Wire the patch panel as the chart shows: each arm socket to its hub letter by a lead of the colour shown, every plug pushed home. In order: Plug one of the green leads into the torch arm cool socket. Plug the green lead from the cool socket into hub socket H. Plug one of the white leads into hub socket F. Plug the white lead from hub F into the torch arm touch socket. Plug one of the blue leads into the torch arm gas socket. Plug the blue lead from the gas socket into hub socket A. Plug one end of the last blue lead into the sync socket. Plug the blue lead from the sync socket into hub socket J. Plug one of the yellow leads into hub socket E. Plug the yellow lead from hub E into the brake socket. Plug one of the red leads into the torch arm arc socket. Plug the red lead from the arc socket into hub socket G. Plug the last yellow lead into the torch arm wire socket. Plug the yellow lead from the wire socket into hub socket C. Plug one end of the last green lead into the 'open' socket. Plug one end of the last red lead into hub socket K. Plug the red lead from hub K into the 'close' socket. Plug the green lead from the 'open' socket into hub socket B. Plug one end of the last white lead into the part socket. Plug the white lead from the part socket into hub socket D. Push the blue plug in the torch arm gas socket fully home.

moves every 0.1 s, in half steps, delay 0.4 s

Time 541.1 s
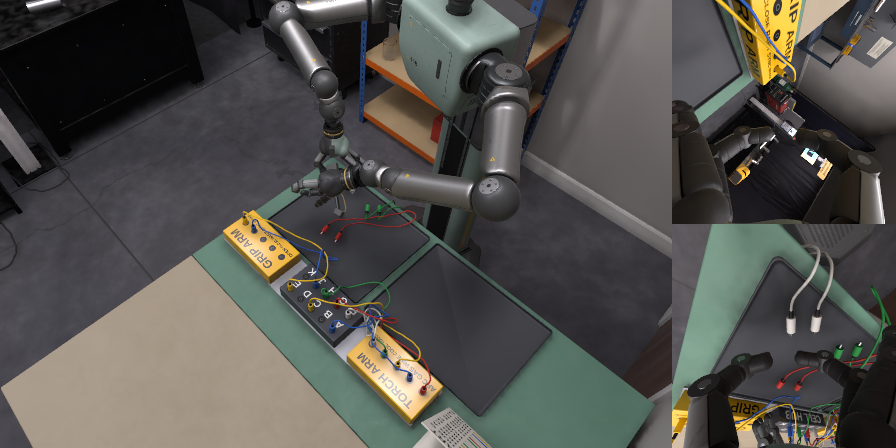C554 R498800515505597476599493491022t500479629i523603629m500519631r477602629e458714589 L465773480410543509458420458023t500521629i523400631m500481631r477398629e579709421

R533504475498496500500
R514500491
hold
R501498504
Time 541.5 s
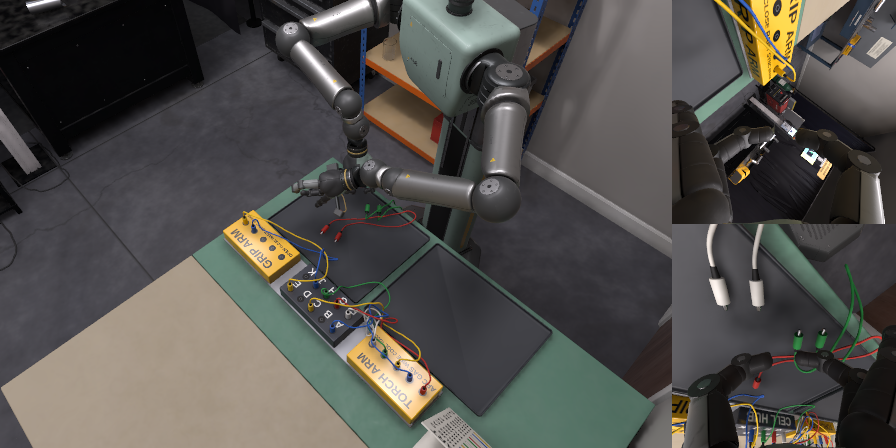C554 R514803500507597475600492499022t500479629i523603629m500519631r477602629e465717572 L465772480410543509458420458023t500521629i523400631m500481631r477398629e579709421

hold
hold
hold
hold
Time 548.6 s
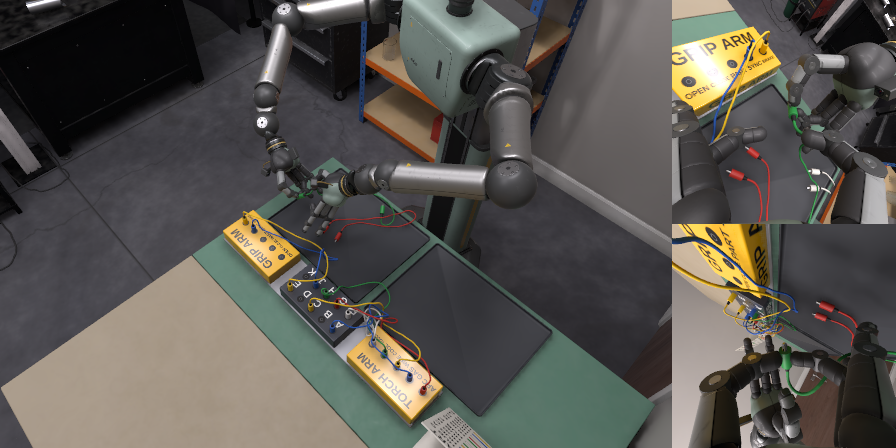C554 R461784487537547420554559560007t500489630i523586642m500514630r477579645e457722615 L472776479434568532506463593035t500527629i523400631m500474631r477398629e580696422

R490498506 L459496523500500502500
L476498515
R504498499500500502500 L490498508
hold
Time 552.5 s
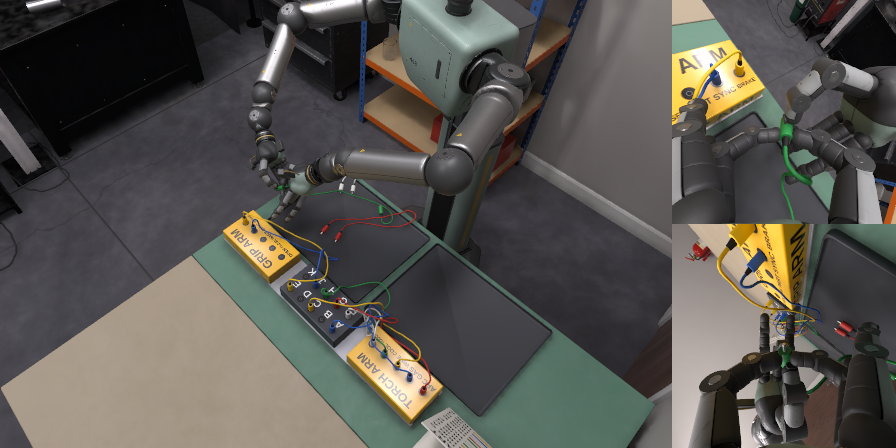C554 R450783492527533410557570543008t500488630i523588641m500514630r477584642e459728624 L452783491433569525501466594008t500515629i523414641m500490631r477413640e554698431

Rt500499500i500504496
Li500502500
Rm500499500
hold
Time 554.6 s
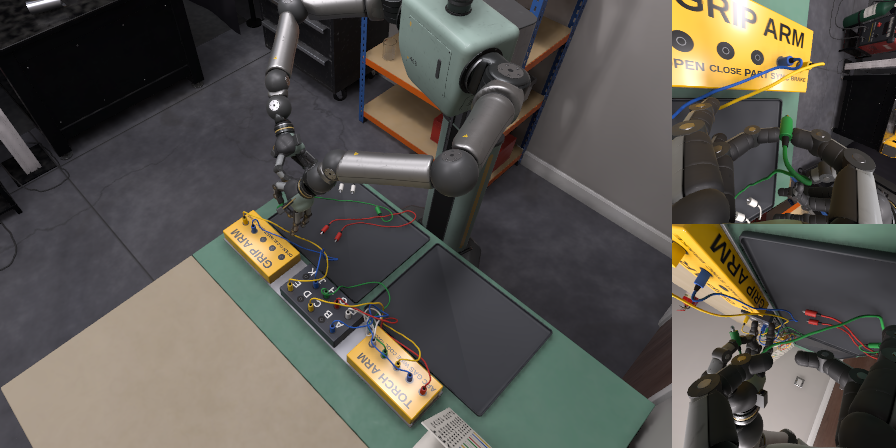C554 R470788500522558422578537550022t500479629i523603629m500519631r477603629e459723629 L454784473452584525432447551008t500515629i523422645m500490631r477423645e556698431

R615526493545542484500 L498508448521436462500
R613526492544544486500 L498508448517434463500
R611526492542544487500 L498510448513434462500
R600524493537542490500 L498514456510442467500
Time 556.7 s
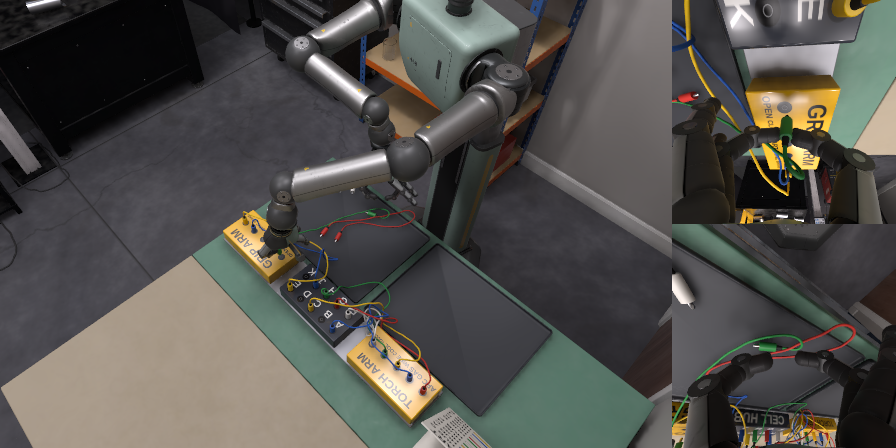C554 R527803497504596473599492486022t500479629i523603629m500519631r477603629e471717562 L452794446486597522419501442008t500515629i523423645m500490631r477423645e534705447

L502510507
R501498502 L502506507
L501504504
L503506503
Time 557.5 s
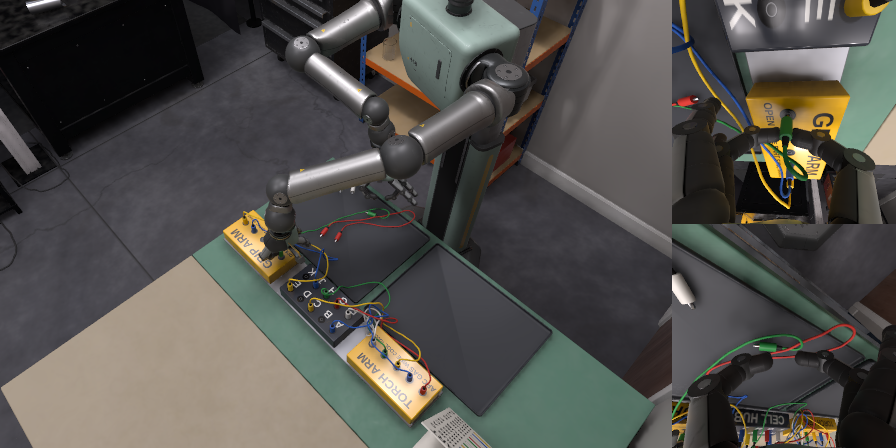C554 R527803497504596473599492486022t500479629i523603629m500519631r477603629e470717562 L453798447490597522419504442008t500515629i523423645m500490631r477423645e531707451

L503516503
L503520503
L503524503t500484491m500529475
L503524503500500498500
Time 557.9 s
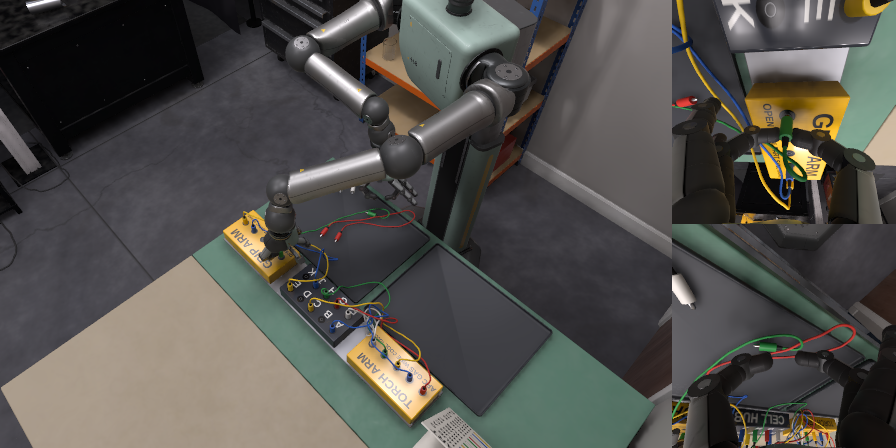C554 R527803497504596473599492486022t500479629i523603629m500519631r477603629e470717562 L453798447489597522419504442008t500515628i523423645m500490631r477423645e530708452

hold
L503506503t500482488m500528478
L505498503
L503496503
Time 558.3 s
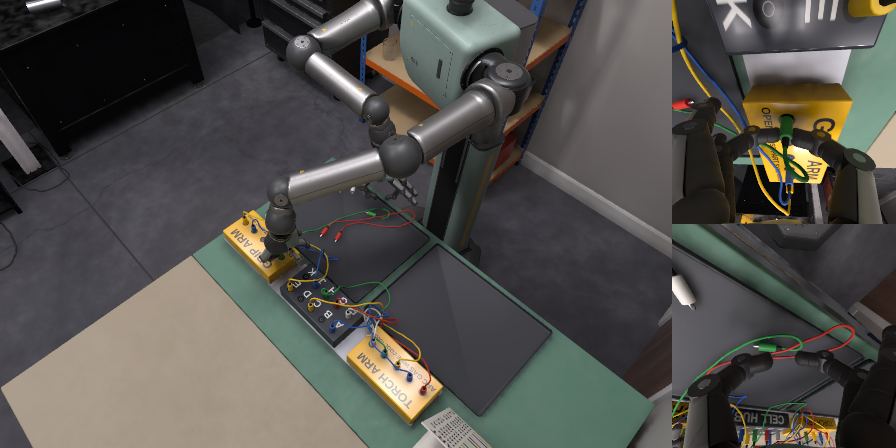C554 R527803497504596473599492486022t500479629i523603629m500519631r477603629e470717562 L453800447490597522419504441008t500515628i523423645m500490630r477423645e529709453

hold
hold
hold
R477498484502502500500 Lt500486491m500523484
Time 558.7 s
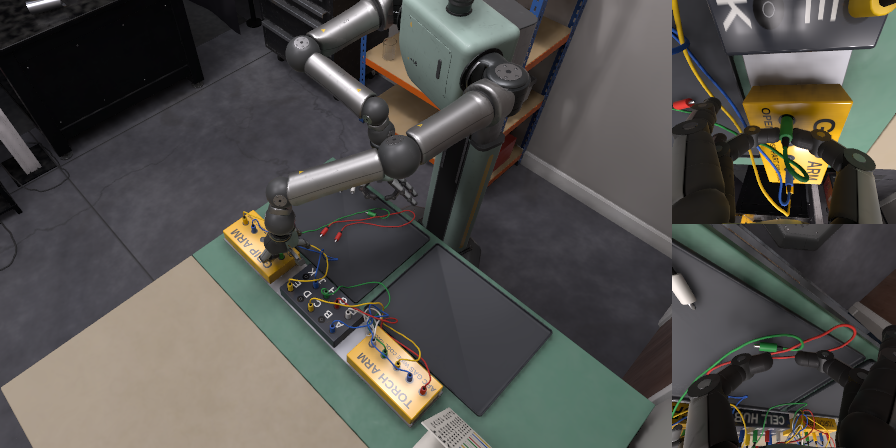C554 R527803497504596473599492486022t500479629i523603629m500519631r477603629e470717562 L453800447490597522419505442008t500515628i523423645m500490630r477423645e530709452

R453498464502506500500 Lt500495498m500509496
R434498447502508499500 Lt500501500m500501500
R422498438504510499500 Lm500499500
R415498434504510499500 Lt500501500
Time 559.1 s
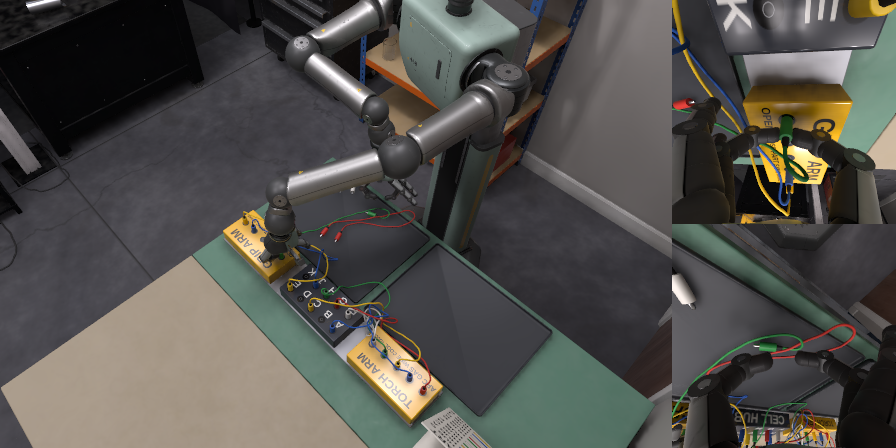C554 R525803495504596474599493486022t500479629i523603629m500519631r477603629e470717562 L453800447490597522419505442008t500515629i523423645m500490631r477423645e530709452

R419498435502510500500 Lt500501499m500499499
R427498443502510500500 L506492501t500503499i500497499m500497499r500497499
R441496453502508500500e518488476 L509482498t500507500i500489495m500492499r500490495
R457496467500506500500e516488477 L514464491t500509501i500485491m500488499r500486492
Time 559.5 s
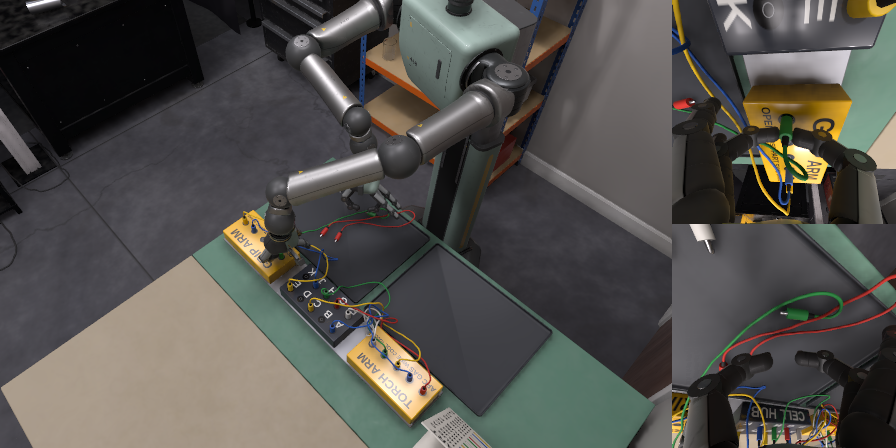C554 R509803482503597477597492479022t500479629i523603629m500519631r477603629e471715560 L453800447490597522419505442011t500517629i523423645m500488631r477423645e530708452

R472496479500504502500 L520444486t500510501i500483489m500489500r500486492
R488498491 L521420482t500506500i500486490r500489493
L521416482t500503500i500490492r500491494
L513442491r500492494
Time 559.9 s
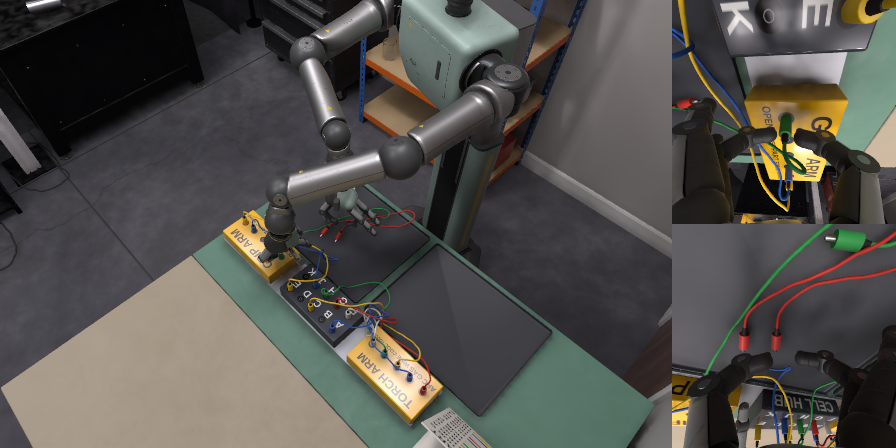C554 R495803471502598478596492473022t500479629i523603629m500519631r477603629e475713555 L454796445490597522419505442024t500522629i523413641m500481630r477414641e532706450

L506480501i500497497r500494495
hold
hold
Lr500497497
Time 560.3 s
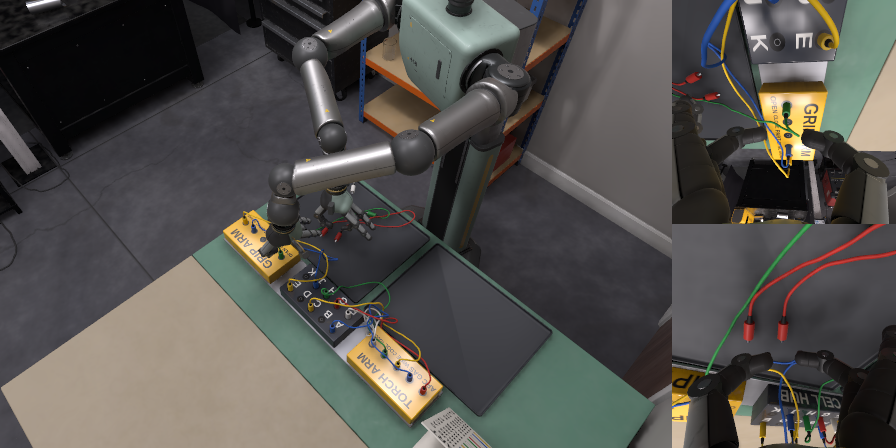C554 R493803469501598478596493472022t500479629i523603629m500519631r477603629e476713554 L457781441490597522419504442036t500528628i523399631m500474630r477401632e536697446

hold
L505498505
R501498506
hold
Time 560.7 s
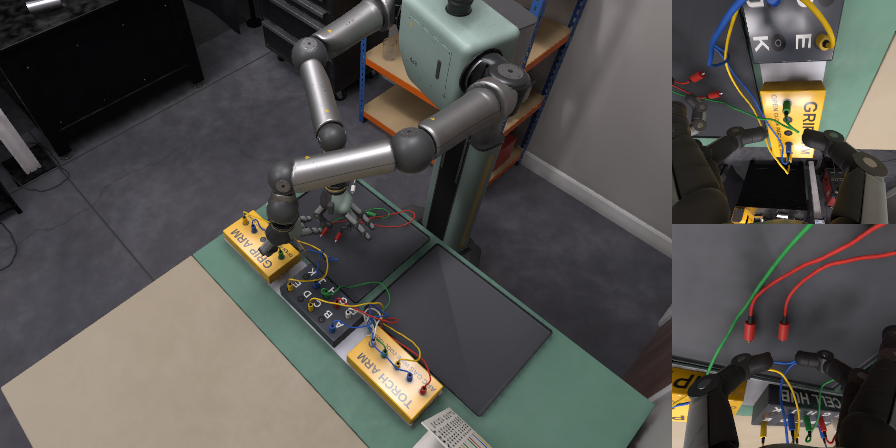C554 R493803469501598478596493472022t500479629i523603629m500519631r477603629e476713554 L457781441490597522419505442036t500528629i523398629m500474630r477400632e535697446

hold
R501498502 L503498505
hold
R502506499500498500500
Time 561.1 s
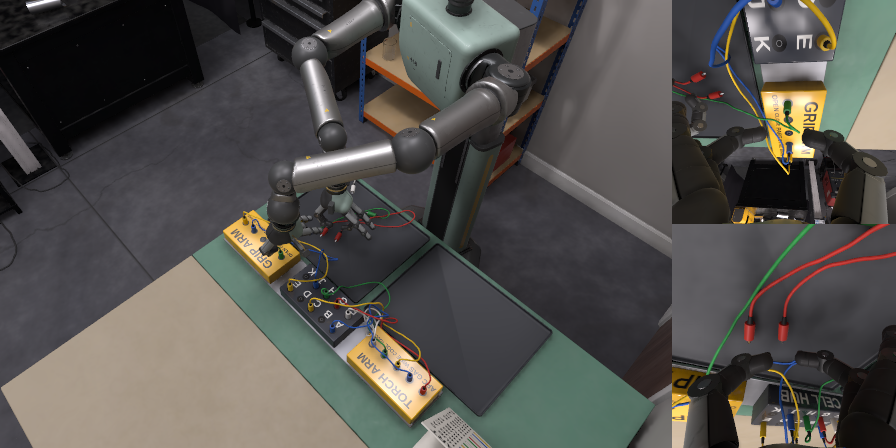C554 R493803470501598478596493472022t500479629i523603629m500519631r477603629e476713554 L457781441490597522419505442036t500528629i523398629m500474630r477400631e536697446

R502524492500494500500
R500540490500492500500
R500550490500492500500
R501546494
R502534500
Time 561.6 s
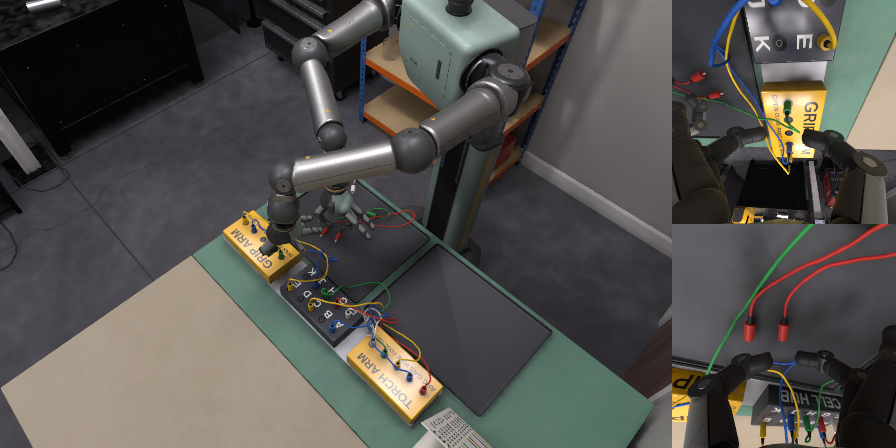C554 R493805469501598478596493473022t500479629i523603629m500519631r477603629e477714553 L457781441490597522419505442036t500528629i523398629m500474630r477400631e536697446

R501520504
hold
hold
Rt500499502
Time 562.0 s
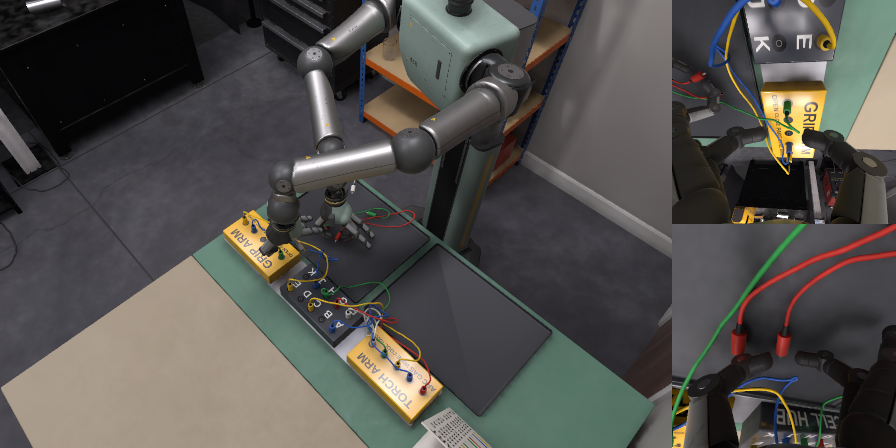C554 R493815467502598479597493477022t500479629i523603629m500519631r477603629e480720551 L457781441490597522419505442036t500528629i523398629m500474630r477400631e536697446

hold
Rt500498503
R503502505t500501502m500497500
R502500507t500503501m500495500
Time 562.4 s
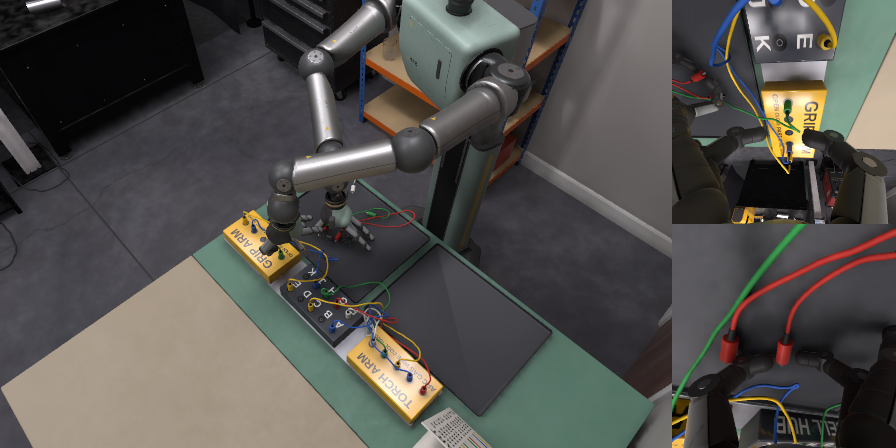C554 R493816467502598478597493477021t500480627i523603629m500519631r477603629e480720551 L457781441490597522419505442036t500528629i523398629m500474630r477400631e536697446

R502502507t500504501m500495500
R502506507m500495500
R504508507t500503501m500495500
Rm500498500
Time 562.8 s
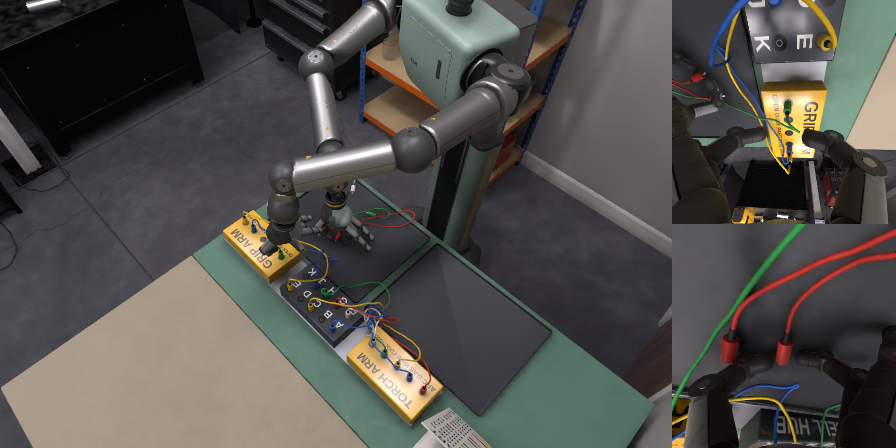C554 R493816467502598479597493477020t500480628i523603629m500518631r477603629e480720551 L457781441490597522419505442036t500528629i523398629m500474630r477400631e536697446

R505508505t500501500i500499501m500495497r500499501
Rt500507496i500496503m500484490r500496503
Rt500513492i500494505m500475482r500494505
Rt500515491i500494505m500475481r500494505
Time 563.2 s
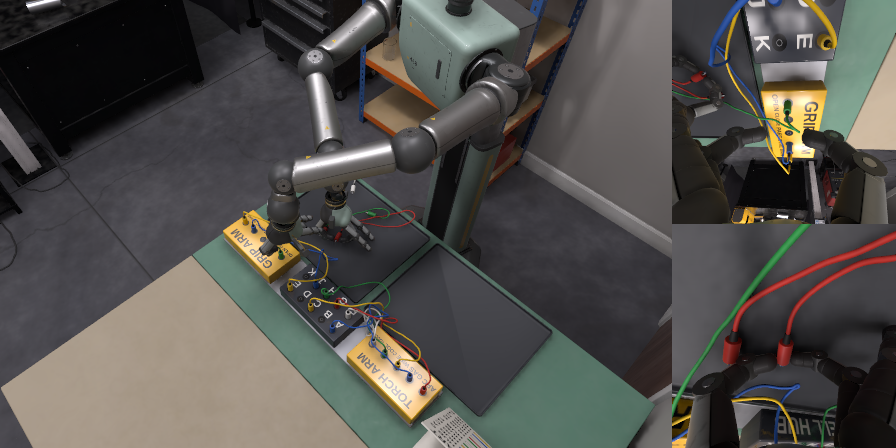C554 R493816467502598478597493477011t500484628i523603629m500513631r477603629e480720551 L457781441490597522419505442036t500528629i523398629m500474630r477400631e536697446

Rt500516492i500494505m500475482r500494505
Ri500494505m500475482r500494505
Ri500494505r500493505
R503502505i500494505r500494504
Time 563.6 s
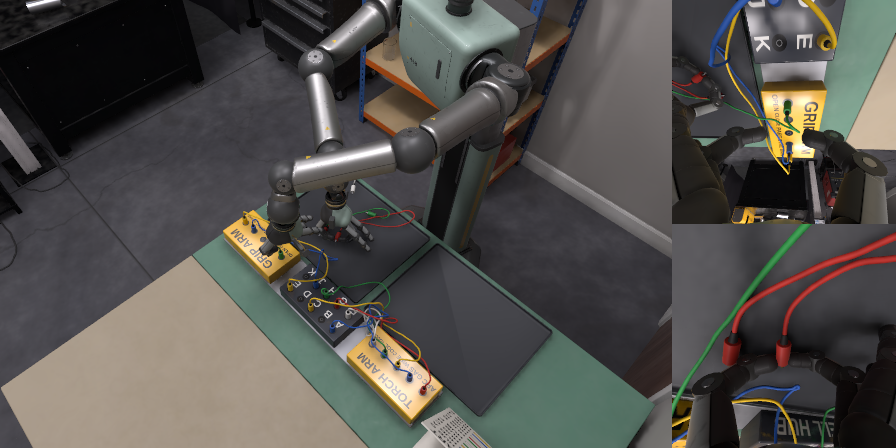C554 R493816467502598479597493477007t500485626i523599632m500510629r477598633e480720551 L457781441490597522419505442036t500528629i523398629m500474630r477400631e536697446

R503494505
R501484504i500494505r500496502 L510496509504510501500e497494505
R501472504t500515490i500494505r500496502 L522488520512532503500e500484502
R501458504t500514491i500494504m500476483r500496502 L534480529520552509500e511480490
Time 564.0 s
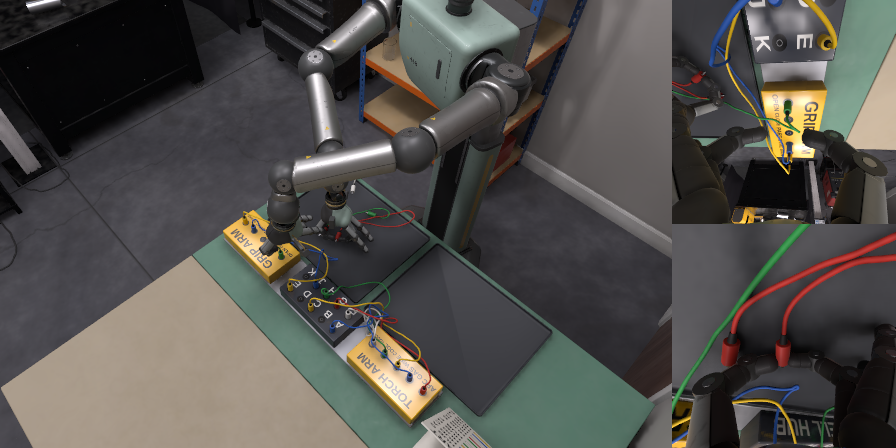C554 R493816467502598478597493477007t500486626i523598633m500510629r477591639e480720551 L457781441490597522419505442036t500528629i523398629m500474630r477400631e536697446

R501446504t500511494i500495503m500481488r500494503 L545478535526564519500e526486479
R500450510496510499500t500508496i500495503m500486492r500493504 L550476539528570527500e539492464
R493464521489528495500t500506497i500495503m500488494r500494503 L554476540528570538500e553502457
R484480539484548490500r500497501 L553474544524564545500
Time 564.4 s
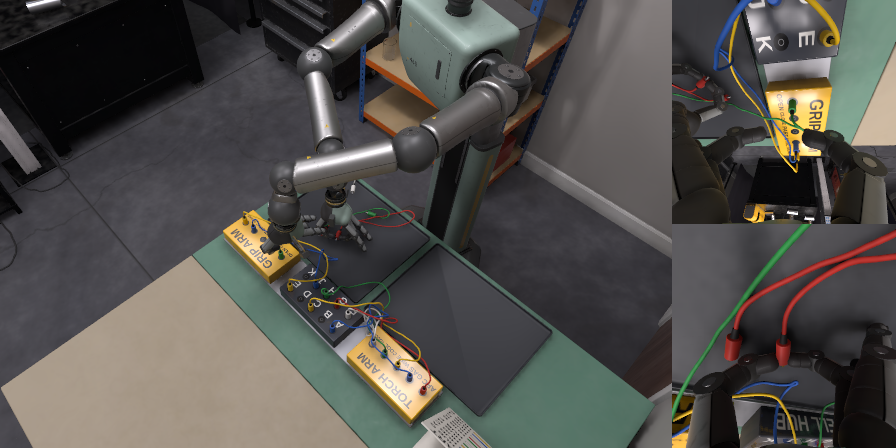C554 R493814467502598479597493477006t500486627i523592638m500510629r477586641e479719551 L459780443492596527413506451036t500528629i523398629m500474630r477400631e536695446

R477488552477564484500m500487492 L553474546518560554500
R474490557472572479500t500508496m500486491 L552472548512554562500
R476492558469574474500t500510494m500483489e456550615 L556472548504548569500
R476492558468572472500t500511493m500481487e468548618 L557478545493540570500
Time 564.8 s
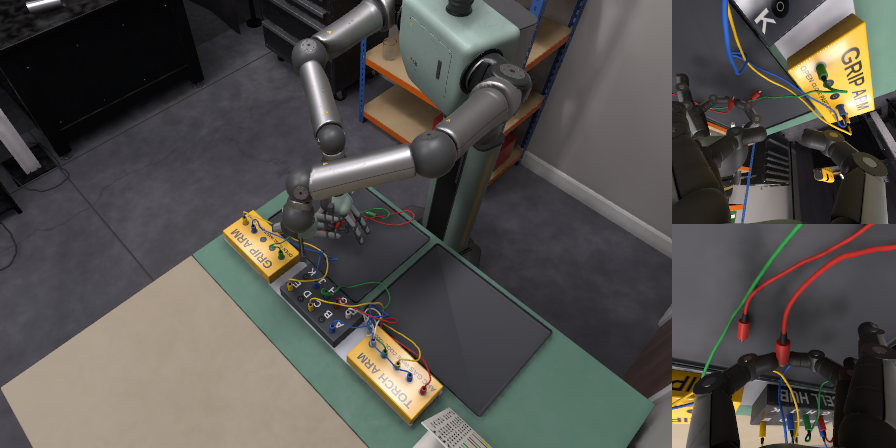C554 R492803470501596473593489464008t500485628i523585642m500511631r477578645e471716561 L471774452492585552401487506036t500528629i523398629m500474630r477399631e552692434

R476490556469570468500t500513492m500478484e479552621 L557488545483534572500
R476492558468566463500t500515491m500476482e491552623 L555500546471530571500
R474494557466564461500t500516489m500474480 L553510546461526567500
R474492557465560459500 L551514545453524561500
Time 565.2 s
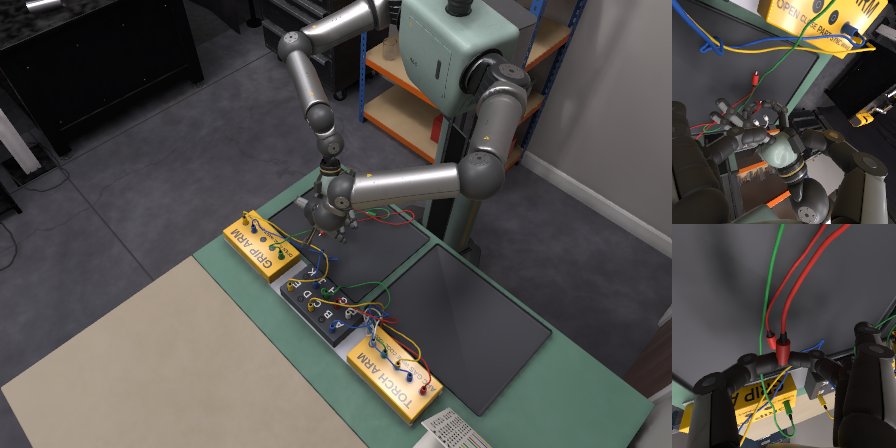C554 R486801482496589454557464426007t500485628i523584643m500510630r477578645e461727586 L482769462476575562428444540036t500528629i523398629m500474630r477399631e579696422

R474492557464558454500t500518488m500473479 L551516543444522554500
R476494556466552455500 L533522553446518547500
R480494549469546460500 L499536572453516534500e466512496
R481496537475534467500 L466548582467510519500e399508492
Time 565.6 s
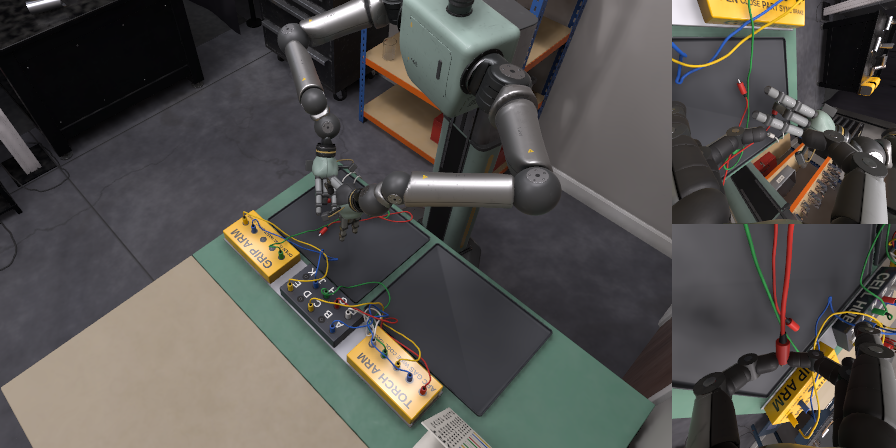C554 R481799493492577436503436423006t500486628i523584643m500510630r477578645e461738614 L493770471451570552475432569036t500528629i523398629m500474630r477399631e604702419

R484498525481522475500 L441552584484504508500e366514501
R492500515489512485500t500516489m500474481r500499500 L434550579e366522511
R501498506495504495500t500513492i500499501m500479486r500497501 L442540568e386526520
Rt500510495i500498501m500484491r500495502 L458530554e413520518
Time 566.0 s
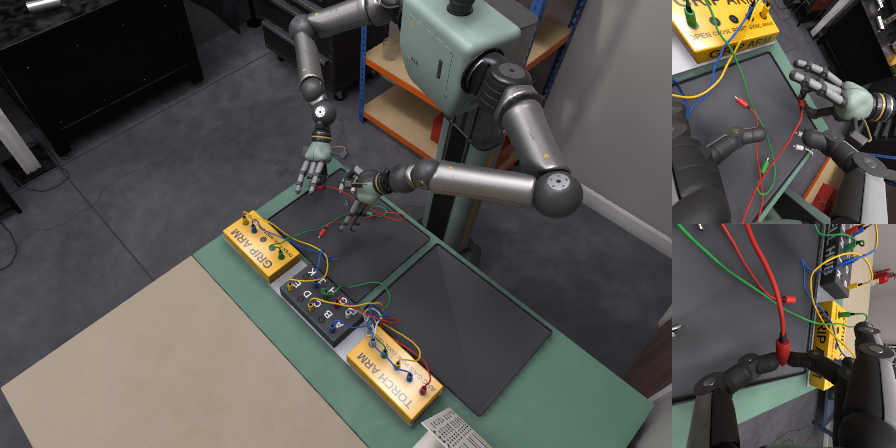C554 R476797504487563424455428448006t500486628i523584643m500510630r477578645e469744636 L497776484436569534504459591036t500528629i523398629m500474630r477399631e600705419

R506498501t500508496i500500499m500486493r500498501 L475520537
Ri500503498m500486492r500501500 L484510523
Rt500509495i500500499 L494502509
Ri500497501r500502499
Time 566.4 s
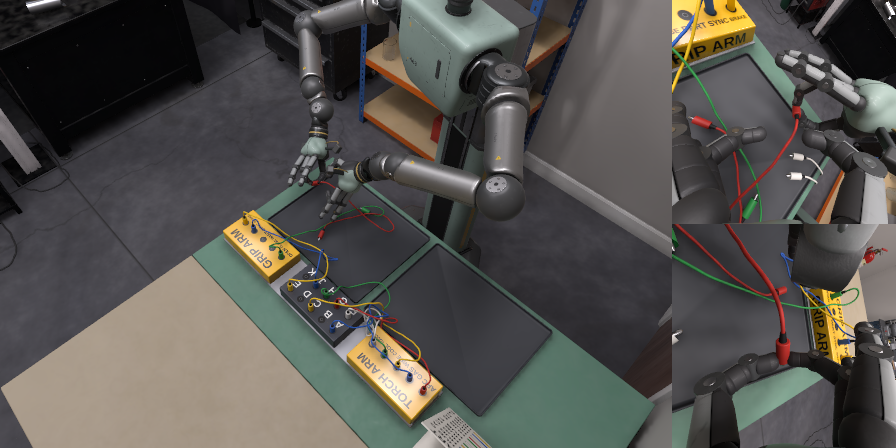C554 R474797507487559421444429457006t500486628i523584643m500510630r477577645e470745640 L484786498435569531506463593036t500528629i523398629m500474630r477399631e579708421

hold
Ri500496502
hold
hold
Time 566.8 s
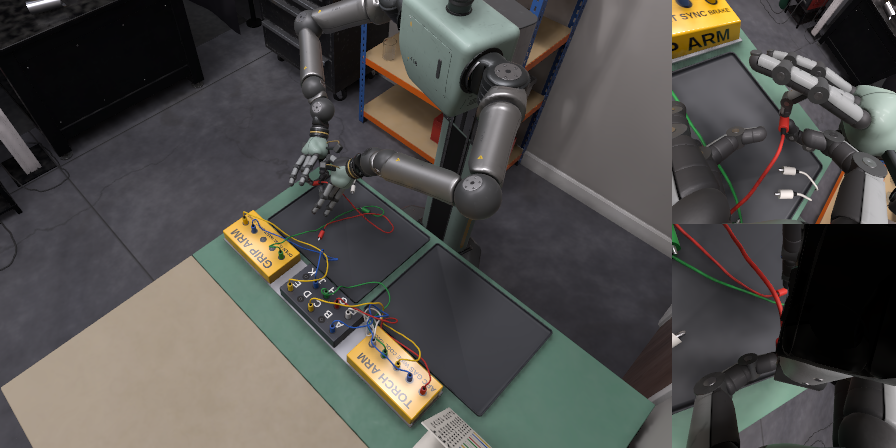C554 R474797507487559420444429457007t500486628i523583643m500510631r477576646e470745640 L480789504434569531506463593036t500528629i523398629m500474630r477399631e570710424

R500498500 L500500498
hold
hold
hold
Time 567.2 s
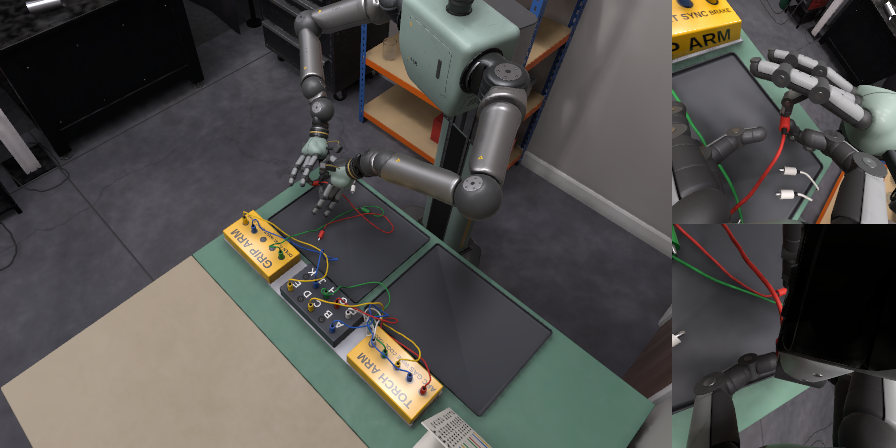C554 R474797507487559420445429456007t500486628i523578645m500510631r477577645e470745640 L480789504434569531506463593036t500528629i523398629m500474630r477399631e570710424

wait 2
R502500500 L490512508500504498500t500496500m500503500r500498498
L482528514501508494500t500495500m500505500
L484530515503508495500t500495500m500505500
L491522510503508495500m500505500
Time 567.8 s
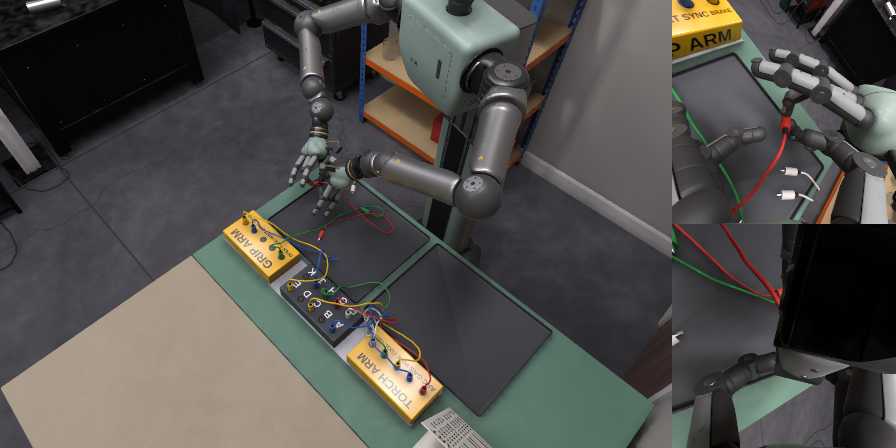C554 R474797507487559420445429456007t500486628i523578645m500510631r477577645e470745640 L480789503434569531506463593036t500528629i523398629m500474630r477399631e571711424

L498512508t500497500m500505500
L499506506m500505500
Lt500497500m500505500
Lt500496500m500505500
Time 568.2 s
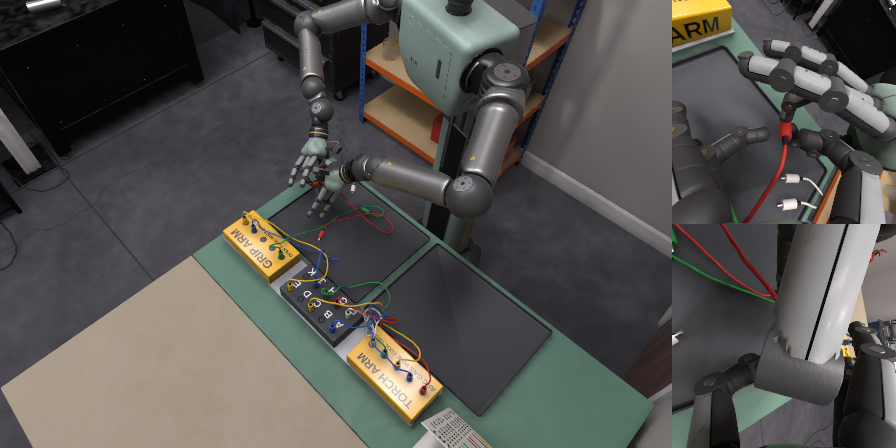C554 R474797506487559420444429456007t500486628i523578645m500510631r477577645e470745640 L476795506439571536510461592026t500523629i523398629m500479630r477400632e565713426

L502498500t500496500m500505500
R502498500 Lt500496499m500505500
Lt500496499m500505500
Lt500496500m500501500
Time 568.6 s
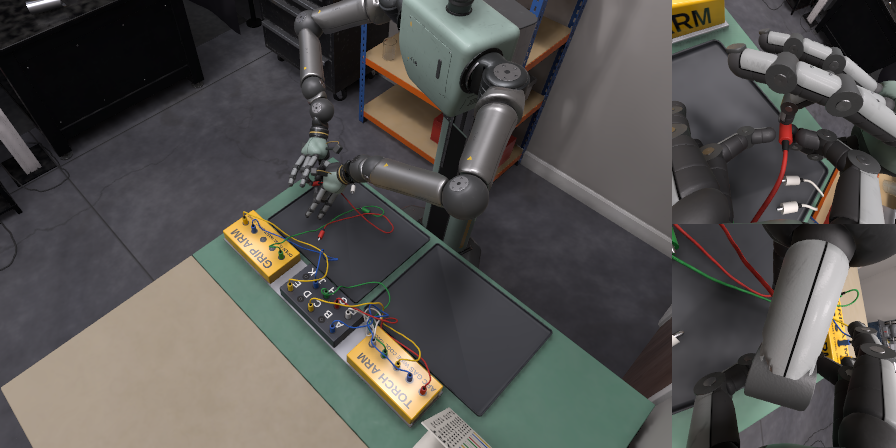C554 R474797507487559420445429456007t500486628i523578645m500510631r477577645e470745640 L476796506440571537510461591018t500521629i523398629m500485630r477400632e564714426

Lt500498498i500500501m500505497
L502500500t500491494i500504503m500516489r500501500
Lt500485489i500506505m500525480r500503503
Lt500483489i500508507m500526479r500505504
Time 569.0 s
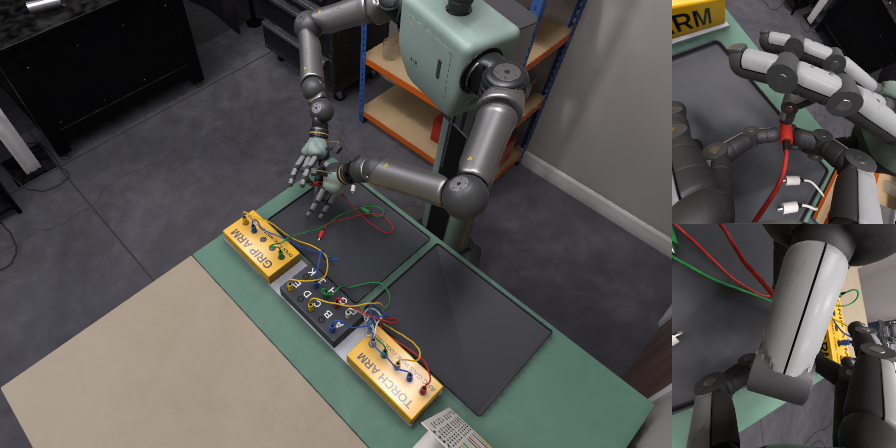C554 R474797507487559420445429456007t500486628i523578645m500510631r477577645e470745640 L476796506440571537510461591011t500517629i523398629m500489631r477400632e565714426

Lt500483489i500506504m500527479r500505504
Li500504503m500528479r500505504
Rt500507496m500489493 Li500504502r500505503
Rt500502499m500496498 Lt500483489i500505503
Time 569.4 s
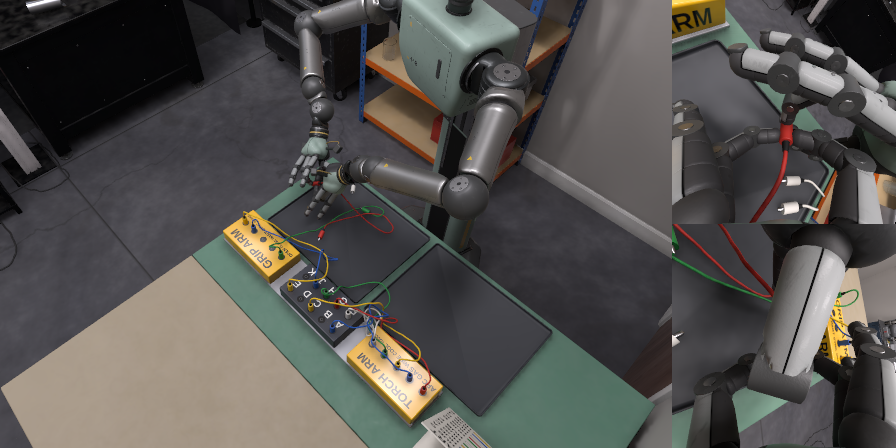C554 R474797506487559420445429456007t500486628i523578645m500510631r477577645e470745640 L476796506440571537510461591008t500516628i523406636m500490630r477404635e565714426

Rt500499500m500500501 Lr500503502
Rm500501500 Li500506503r500506503
Rt500499500
Rt500499500m500501499 Li500505503r500504502
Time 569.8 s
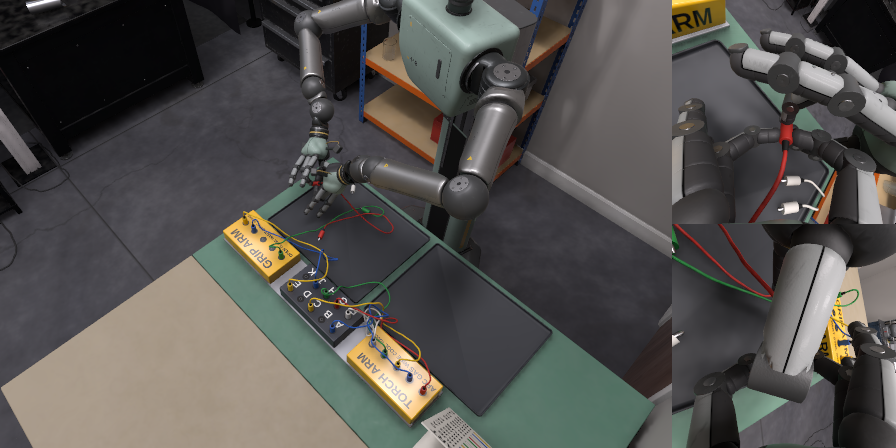C554 R474797507487559420445429456008t500485628i523578645m500511632r477577645e470745640 L476796506440571537510461592008t500516628i523412640m500490631r477411640e565714426

Rt500497500m500503499 Li500505502r500504502
Rt500493500i500508496m500508499r500509496 Lm500528477r500505502
Rt500492500i500514492r500514493
R502498500t500495501i500514492m500504500r500514492 Li500502501r500503501
Rt500499501i500513491m500501500r500513491
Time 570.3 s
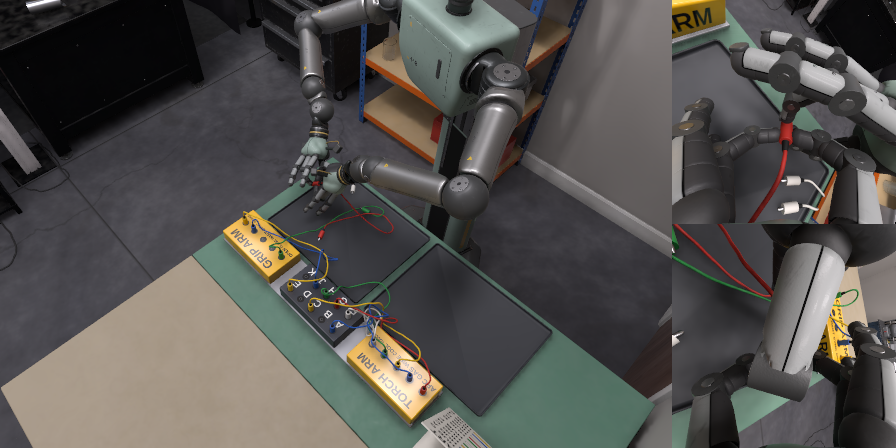C554 R474797507487559420445429456012t500483628i523578645m500513632r477577645e470745640 L476796506440571537510461591008t500516628i523418643m500490631r477417643e565714426

Rt500502501i500512491r500512491
Rr500510493
Rt500502500
Ri500502498r500502498
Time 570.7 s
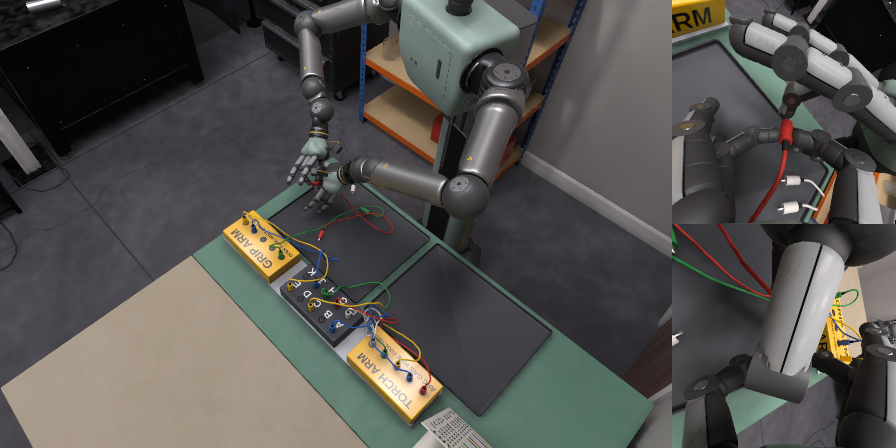C554 R474797506487559420445429456025t500477629i523592638m500519631r477591638e470745640 L476796506440571537510461591008t500516628i523422645m500490631r477422645e565714426

Rr500501499
R501498502i500501499
R502494509r500504497
R502488519 L504498501
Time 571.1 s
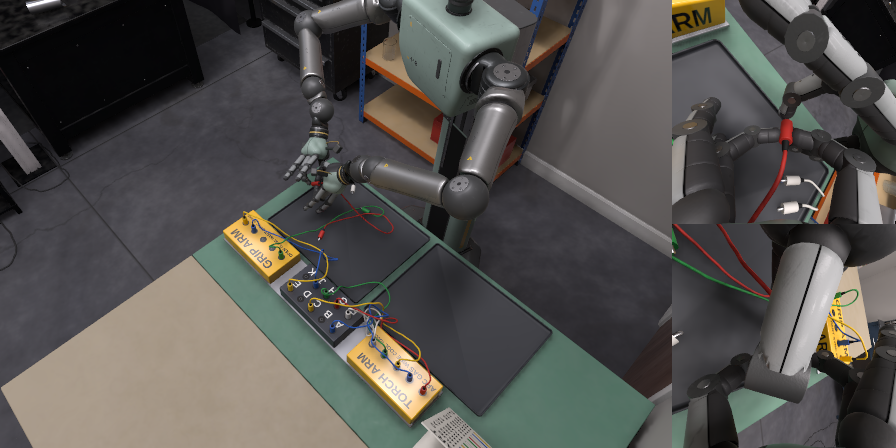C554 R474797506487559420445429456023t500479629i523601630m500519631r477601630e470745640 L476796506440571537510461591008t500516628i523423645m500490631r477422645e565714426

R497480538r500501499 L513492499
R497474549 L520484493500498498500
R500482535 L515474479508488492500
Re498488508 L505468464517476481500
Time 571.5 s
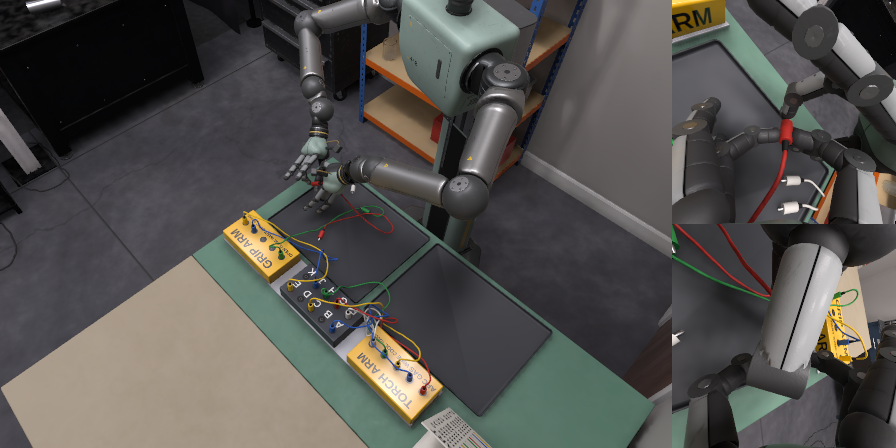C554 R474796508487559420445429456023t500479629i523602629m500519631r477602630e471744641 L476796506440571537510461591008t500516628i523423645m500490631r477422645e565714426

L497470446525462471500
R500498498 L494476433531450464500
L491478426533444465500e514474495
L493476426533442465500
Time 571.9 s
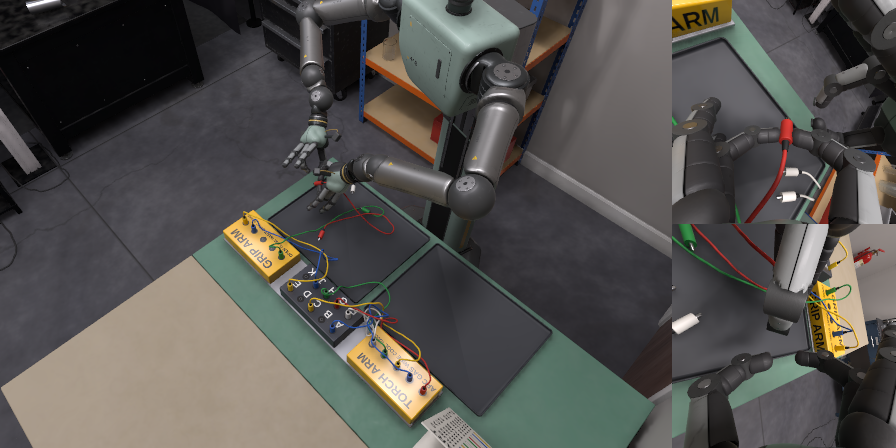C554 R474793515487559420445429457023t500479629i523602629m500519631r477603629e472739648 L479792503441572536502456590008t500516628i523423645m500490631r477422645e569710424

L495478427531442464500
L493478426529442464500
L491480426527440463500
L491482426527436465500
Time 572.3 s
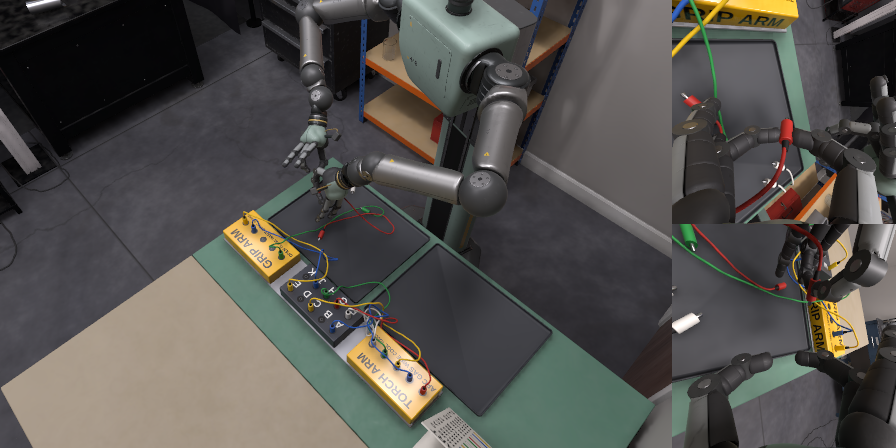C554 R474793515487559420445429456023t500479629i523602629m500519631r477603629e471739648 L477787488447579532457442570008t500516628i523423645m500490631r477422645e574705423

L493488428524436467500
R502500499501498502500 L494494429522436468500t500481488m500529477
R507500481513488515500 L493498426520434468500e476492507
R510502459524474530500 L491498426520434470500e471490509
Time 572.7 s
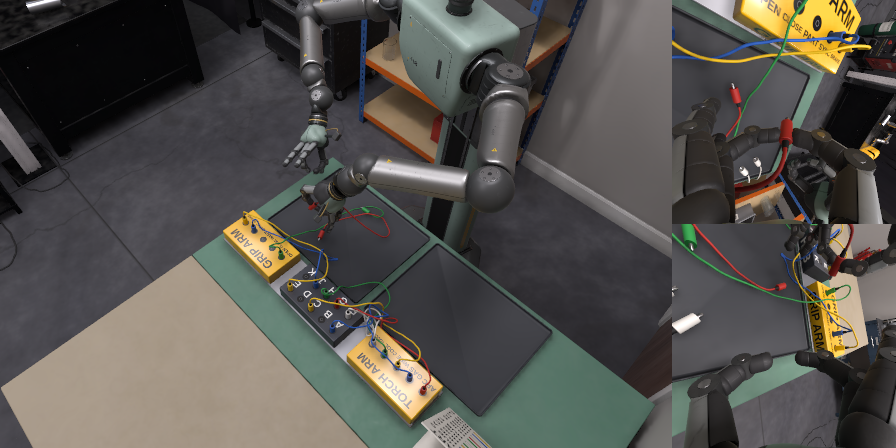C554 R474792515487559420445429456023t500479629i523602629m500519631r477603629e472739648 L476783473455584529422447534008t500516628i523423645m500490631r477422645e574702422

R511504439535460541500 L491500424517432471500
R515506430542450547500 L493502424515432471500
R516502426544444548500 L493500426513432472500
R516502426545442544500e474444327 L494504431510434474500
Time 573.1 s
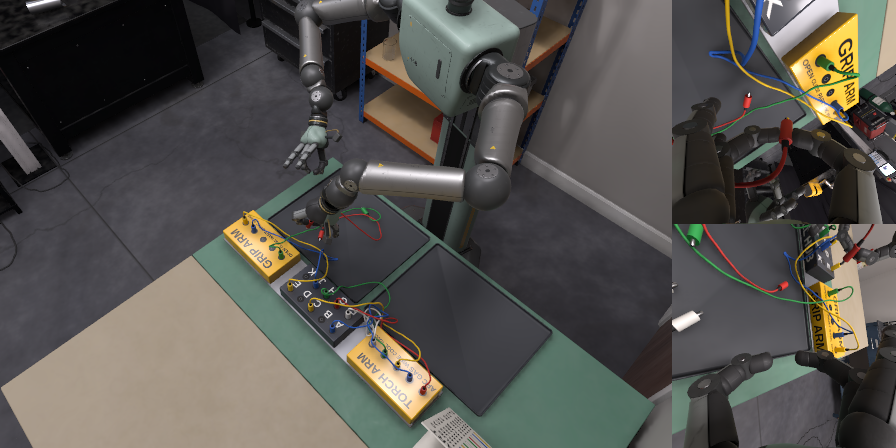C554 R474793512487563423454428448023t500479629i523602629m500519631r477603629e468739640 L474782455465591523408470475008t500515629i523423645m500490631r477422645e570700424

R517502428544438539500e492432329 L495530452507450481500
R517502428543434535500 L499558471504470491500
R515504428542432529500 L502556484501484494500
R517506430541432524500 L500536492499490498500
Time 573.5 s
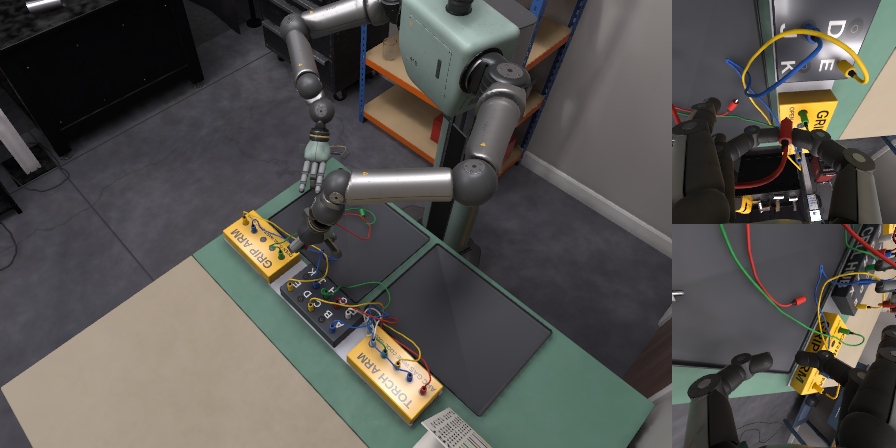C554 R477795497489580441504441420023t500479629i523602629m500519631r477603629e459731606 L472783438474595518429494429008t500515629i523423645m500490631r477422645e563700427

R514510442535440519500 L500516500498494500500
R511518455526454512500
R506526475515472506500
R505528489507484504500
